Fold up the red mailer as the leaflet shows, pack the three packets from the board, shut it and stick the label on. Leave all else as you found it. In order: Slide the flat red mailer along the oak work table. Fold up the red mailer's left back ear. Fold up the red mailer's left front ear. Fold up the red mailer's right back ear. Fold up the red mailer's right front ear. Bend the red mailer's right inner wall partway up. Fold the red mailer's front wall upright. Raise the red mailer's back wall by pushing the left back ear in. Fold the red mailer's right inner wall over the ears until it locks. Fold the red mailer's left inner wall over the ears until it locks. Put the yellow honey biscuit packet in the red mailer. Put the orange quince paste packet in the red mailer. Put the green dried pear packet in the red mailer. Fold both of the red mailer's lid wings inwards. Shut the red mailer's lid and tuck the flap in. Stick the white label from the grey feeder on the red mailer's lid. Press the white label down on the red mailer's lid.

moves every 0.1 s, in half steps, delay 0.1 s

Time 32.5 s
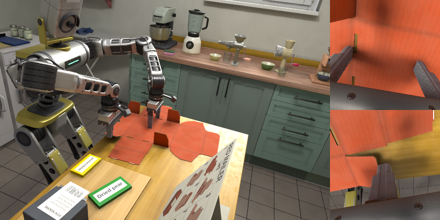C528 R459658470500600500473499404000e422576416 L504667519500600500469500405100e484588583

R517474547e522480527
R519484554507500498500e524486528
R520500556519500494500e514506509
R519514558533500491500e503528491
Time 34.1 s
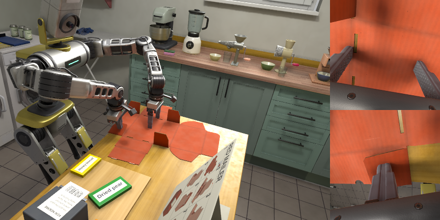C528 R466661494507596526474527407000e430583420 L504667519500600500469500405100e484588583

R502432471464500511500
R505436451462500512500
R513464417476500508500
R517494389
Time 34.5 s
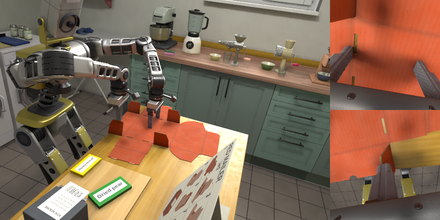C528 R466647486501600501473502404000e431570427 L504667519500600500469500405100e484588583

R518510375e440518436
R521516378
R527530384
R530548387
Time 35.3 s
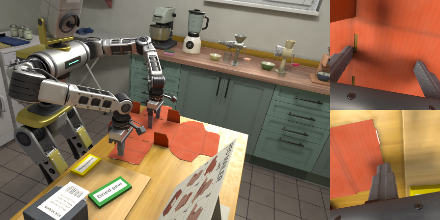C528 R476660440500600501473501404000e415581410 L504667519500600500469500405100e484588583

R511516483
hold
hold
hold
hold
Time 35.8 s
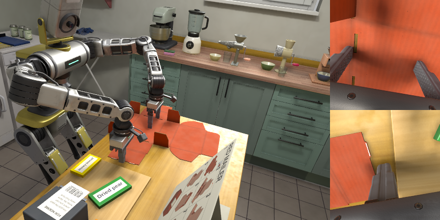C528 R477663436500600500473500404000e415583409 L504667519500600500469500405100e484588583

R504512501 L500528500
R504522501 L503528499
R503528503
R505526504
R507516509
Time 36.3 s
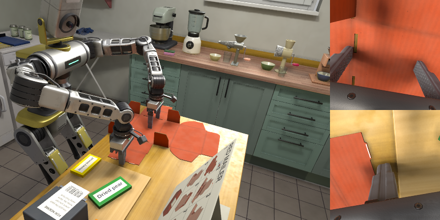C528 R477666437500600500473500404000e416585410 L504667518500600500469500405100e484588583

R508506513
R509502516
R508496513
R505484508
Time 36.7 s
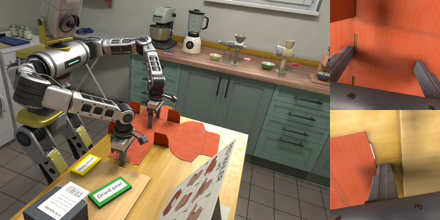C528 R478667439500600500473500404000e418585411 L505667518500600500469500405100e484588583

R505474508
R508468513
R508464518
R510464525
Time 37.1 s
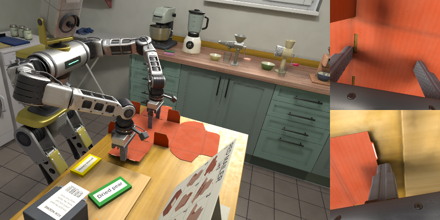C528 R478662440500600499472499404000e418583411 L505667518500600500469500405100e484588583

R513466530503500499500
R513472534505500498500
R515480541511500498500e507488509
R517496547526500492500
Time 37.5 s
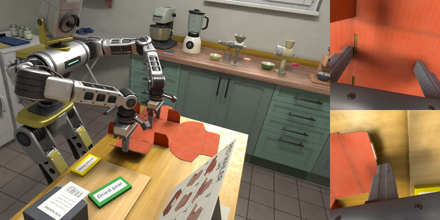C528 R479654444500600500472500404000e418580412 L505667518500600500469500405100e484588583

R520510552538500490500
R518498549535502491500
R518480551525502494500
R520472556512500496500
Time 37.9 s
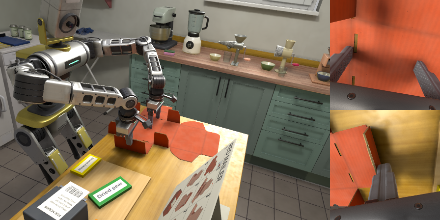C528 R482653454506598520472521406000e417583411 L505667518500600500469500405100e484588583

R519470558503498499500
R521472559496498501500
R520480556490498503500e542470543
R517490547492500504500
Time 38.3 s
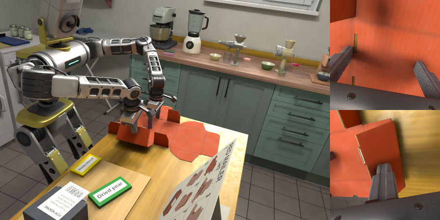C528 R486646466507597524473525407000e422580415 L505667518500600500469500405100e484588583

R512494532
R503490510497504501500
R495480490497506501500
R486468474499510504500
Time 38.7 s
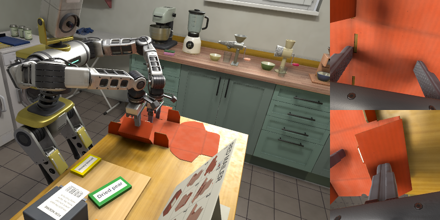C528 R487643473506598520472521406000e427576421 L505667518500600500469500405100e484588583

R481460465499516504510
R471462475499524504507
R461468490499532504510
R450486514501542503500e464470489
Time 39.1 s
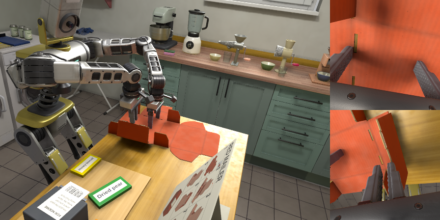C528 R482635468507598518461519410008e421572417 L505667518500600500469500405100e484588583

R446504538503548499507
R443514552503550499500
R444518556503552499508
R452526561508558496500
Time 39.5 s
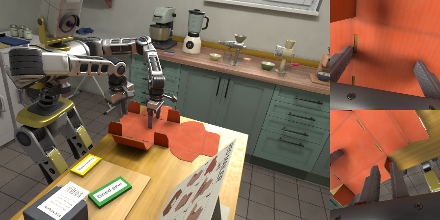C528 R470634475513598515433520428017e415566416 L505667518500600500469500405100e484588583

R465534568512562496507e516468533
R474540571517562495500e530468547
R482544572518562496507e543470558
R486546569518560496500e552482563
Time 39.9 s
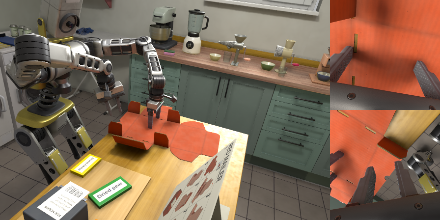C528 R461641489523596515410527464032e418559423 L505667518500600500469500405100e484588583

R490550564518558496507e563514555
R499558555521552495500e569544540
R511566546522544493500
R515558535519532494500
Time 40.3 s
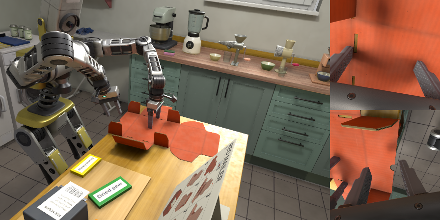C528 R459651503533593516406532507046e431561435 L505667518500600500469500405100e484588583

R514542520515520495500
R512524509508510496500
hold
hold
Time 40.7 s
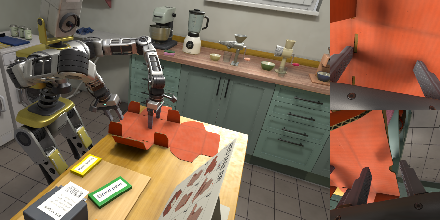C528 R461661508540590519410534526046e439572438 L505667518500600500469500405100e484588583

hold
hold
R498502499 L495528502
R494502500 L488528504
R491502501 L481528506
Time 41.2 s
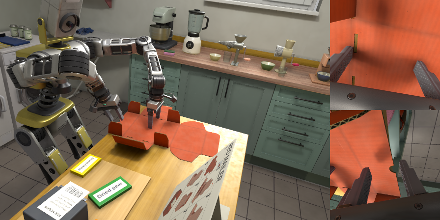C528 R460661509540590519410534526046e439572438 L505667518501600500469500405100e484588583

R493502502 L476528508
R497510501
R507520498 L485530507
R514528497
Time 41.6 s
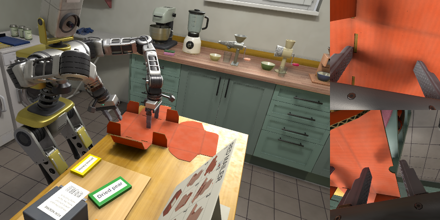C528 R459662509540590519410534526046e440573438 L503666519502600499469500405100e483587584

R517530495e508518503
R517522495
R518512496
R517500495
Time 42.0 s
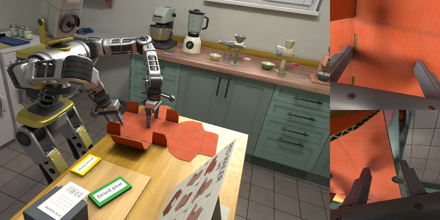C528 R462667508540590519410534526046e441577438 L503667519502600499469500405100e483587584

R512488496
R512476496503500499500
R517466495507498498500
R523460495514496497500
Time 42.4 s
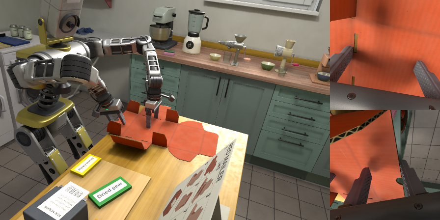C528 R463665508539590520409533526047e440575437 L503666519502600499469500405100e483587584

R532460494518494496500e464482459
R539462493524494498500e462484459 Le501506496
R546468491526494503500e464492459
R551480489529494508500e471508462
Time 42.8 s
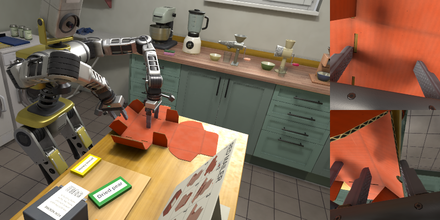C528 R467657507537587533408530526047e433571429 L503666519502600499470500405100e483587584

R555490490529496515479e481530463
R546506495523500525500e500564470
R531514503518502532463e512574483
R512516507511502523500e512548496
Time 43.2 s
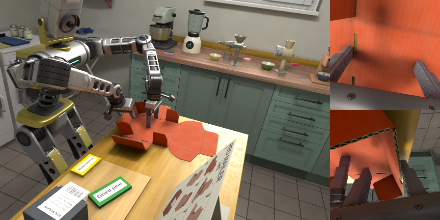C528 R475654506525582551404512527047e429578422 L503666519502600499470500405100e483587584

R501512509505500510460
R500508506501500503460
R504504501500502500465
R504504499
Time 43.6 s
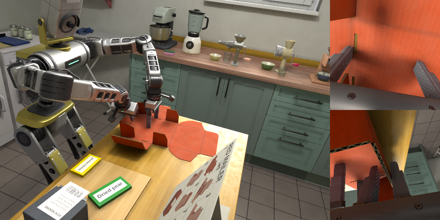C528 R475657507515582556404500527004e430584421 L503666519502600499470500405100e483587584

hold
R504508499
R504512499
R504518499
R504520499 L490526505
R504522499 L494516500502496505500
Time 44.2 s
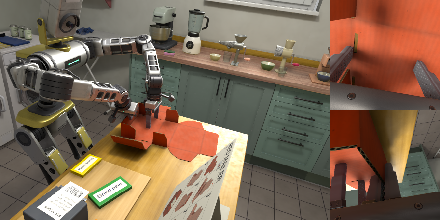C528 R475657507516582556404500527002e431584421 L503666519502600499470500405100e483587584

R504522499499502502500 L501500492501486504500
L514470479501470504500
L529440472499458502500
L537436481500446500500
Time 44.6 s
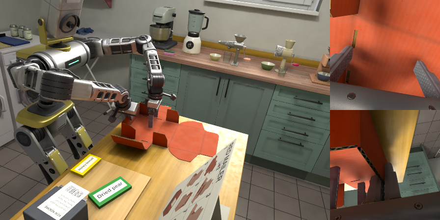C528 R476657507516582556404500528002e431584421 L504662516500600500484500401100e483586582

L539452497500438500500
L540466508500434500500
L538474514500434500500e497484497
L539476516502434501500e495482496
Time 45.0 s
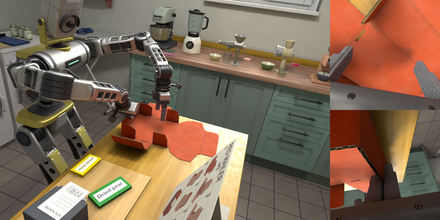C528 R476657507516582556404500528002e431584421 L512652516500600500530500405100e482582580

L539476516500434500500
L537478515500434500500
L536482517500434500504
L533494520500436500500
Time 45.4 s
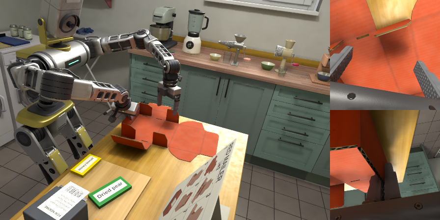C528 R476657507516582556404500528002e431584421 L520646519500600500572500430100e482579579

L529508525500438500500
L523516525500446500500
L516516521500460500500
L509512512500478500500
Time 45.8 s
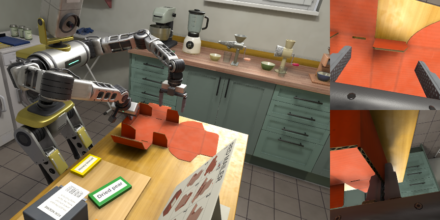C528 R476657507516582556404500528002e431584421 L525648524500600500594500467104e482579580

hold
hold
hold
R503522499 L502514501
R505522498 L502528501
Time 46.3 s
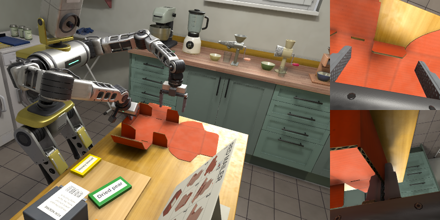C528 R476657507516582556404501528002e431584421 L525648525500600500596500472104e482580581

L501548503e503514497
L499558504499498502500
L492548504
L490528505
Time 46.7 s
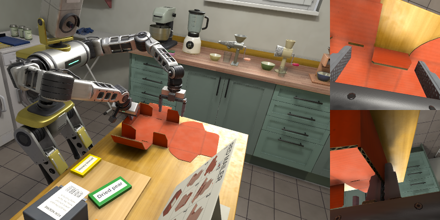C528 R476657507516582556404500528002e431584421 L525657526500600500596500473104e483583581

L485506507
L482490508
L473482509502500505500
L471476511504500508500
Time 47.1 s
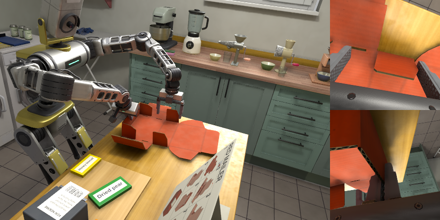C528 R476657507515582556404500527002e431585421 L522659527501600499596499473104e482582584

L466474511505502510500
L460474511504502512500
L453480513503500514500
L450486514503500514500
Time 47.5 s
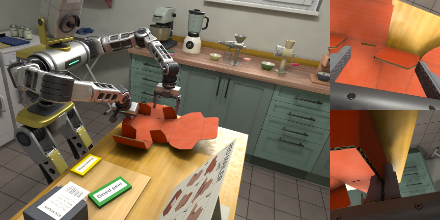C528 R476657507514581556403500524002e431585421 L517652529498600501596502473105e481578587

L450494514
L450502514504500508495
L452514515502500505500
L457522514501500503491e493492519
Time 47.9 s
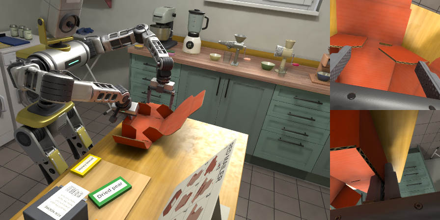C528 R476657507514581556403500524002e431585421 L508648531496600501596504473100e479574592

L468530512501500503500
L480534510502500501500
L487538508501500503500
L490540505501500504500
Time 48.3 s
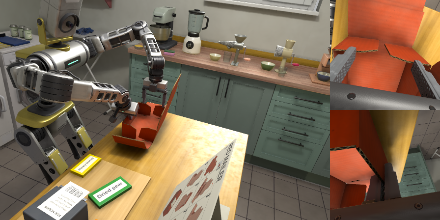C528 R475657507514581556403500524002e431585421 L502649533501600500596499473091e477571597

L494538504502500507500
hold
hold
L494534504504498512497
L492530504503496514494
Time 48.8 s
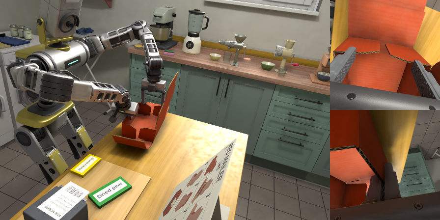C528 R475657507515581556403500525002e431585421 L501649533503600499596496473090e477571597

L492528504503494514500
L495524502504494512500
L499528504502496505500
L501534503500498500500
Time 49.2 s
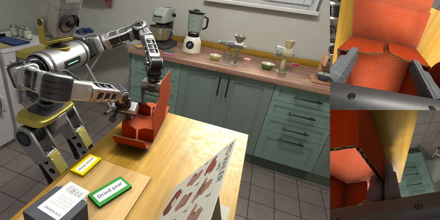C528 R475657507515581556403500525002e431585421 L500649533499600500597501476084e477572597

L501534504
L501534504501498503500
hold
hold
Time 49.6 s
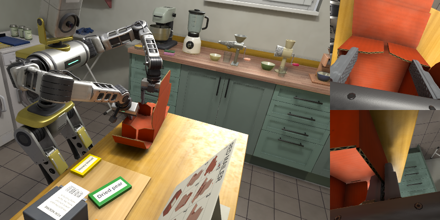C528 R476657507514581556403500525002e431585421 L500650533501600499597499476084e477571597

R508512496 L502534507
R508504496498506499521 L503536510
R508502496
L502536511
hold
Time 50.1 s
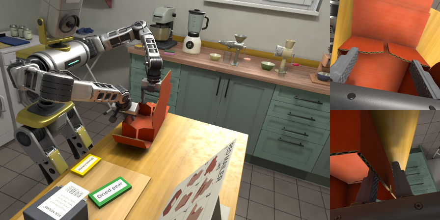C528 R476657507515582556404500526023e431585421 L500650533501600499597498476084e477571597

R502500501
R503486499
R505466498
R505436493498498499500
